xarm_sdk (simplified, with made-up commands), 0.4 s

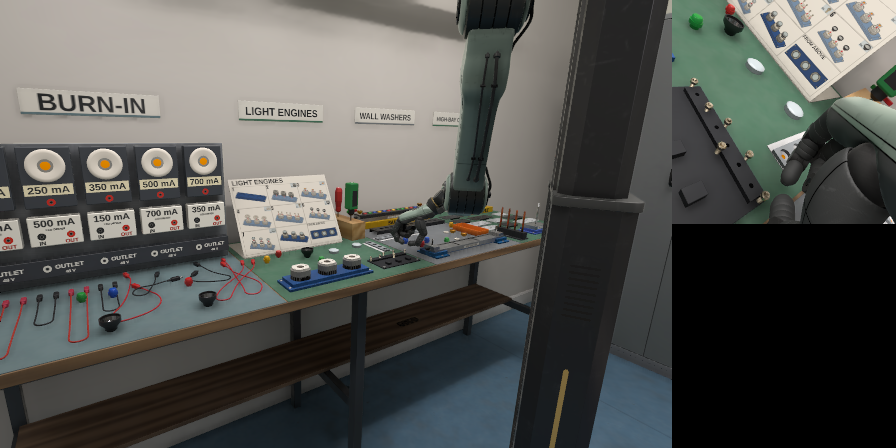R 346 -455 832, 11 0 -99, 99 1 11, 3, tips 22 40 129, 24 72 131, 8 52 89, -13 48 80. Base. Camera -24 826 1233, 44 -86 -24, -89 -46 2
arm.set_servo_cartesian([345.6, -455.1, 832.4, 173.5, 0.1, 90.6])
arm.set_gripper_position(19)
arm.move_thumb(22.5, 40.5, 128.8)
arm.move_index(24.3, 71.9, 130.7)
arm.move_middle(8.1, 52.3, 89.4)
arm.move_ring(-13.4, 48.4, 80.0)
base.move(0.0, 0.0, 0.0)

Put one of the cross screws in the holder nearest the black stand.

arm.set_servo_cartesian([347.8, -448.0, 822.4, 174.0, 0.2, 90.6])
arm.set_gripper_position(17)
arm.move_thumb(22.4, 40.6, 128.8)
arm.move_index(24.4, 72.4, 131.0)
arm.move_middle(8.0, 52.3, 90.1)
arm.move_ring(-13.4, 48.4, 80.3)
